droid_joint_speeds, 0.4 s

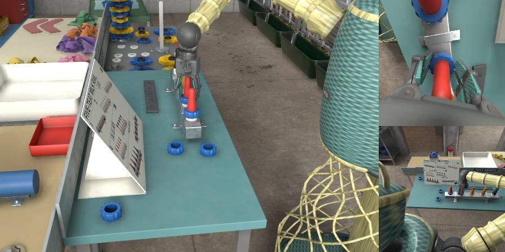R joints 120 54 52 121 -81 -70 -12, 626 -249 107, 0 0 -100, 95 -31 0, 53. Torso joints 619. Base. Camera 639 1053 717, -1 -87 -50, -100 1 2

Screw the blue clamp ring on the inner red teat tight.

[0.07, -0.02, -0.09, 0.01, 0.00, 0.07, 1.91, 0.57, 0.000, 0.000, 0.000, 0.000]
